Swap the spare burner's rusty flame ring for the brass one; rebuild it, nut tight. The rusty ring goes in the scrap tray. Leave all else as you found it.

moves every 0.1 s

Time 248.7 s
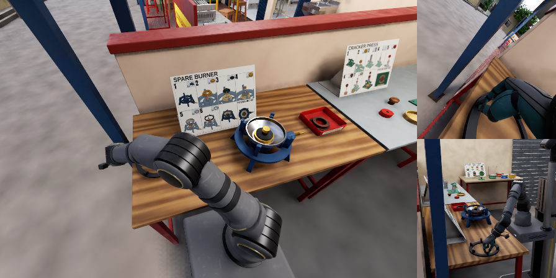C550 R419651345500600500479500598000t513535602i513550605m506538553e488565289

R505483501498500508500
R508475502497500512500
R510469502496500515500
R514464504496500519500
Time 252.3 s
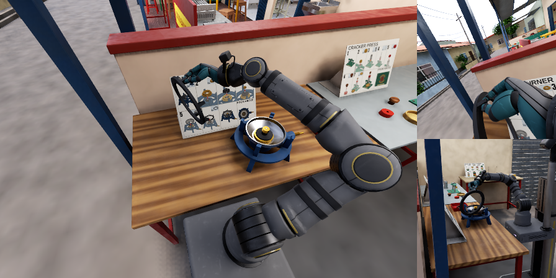C550 R485567367409536478477501597000t509540601i513554605m506538553e578571289

R564498537
R557499534500498500500
R548499528500498500500
R537499522
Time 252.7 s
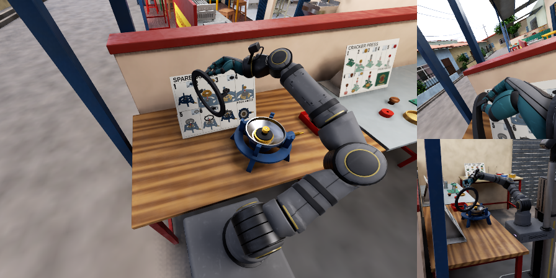C550 R504567377410536476474501597000t509540601i513554605m506538553e580577294

R526499515i515450455
hold
hold
R502498501t513532476
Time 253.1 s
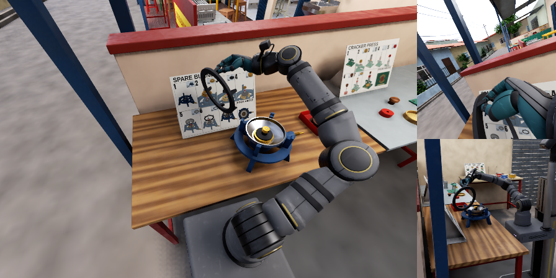C550 R510567381410536475473501596000t509540601i513554605m506538553e580579296

R501497500501500500500
hold
hold
hold
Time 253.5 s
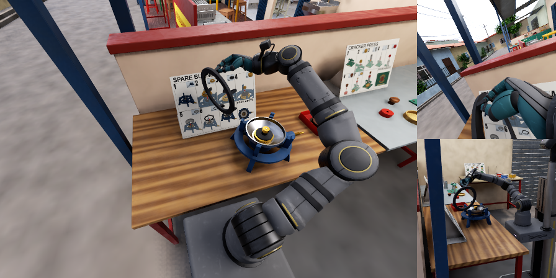C550 R510567381410536475473500596000t510539601i513554605m506538553e580579297

hold
R499499499
hold
hold
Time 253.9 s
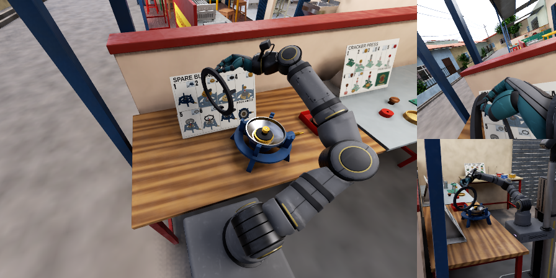C550 R510567381410536475473500596000t511539601i513554605m506538553e580579296

hold
hold
B499497500
B495488500
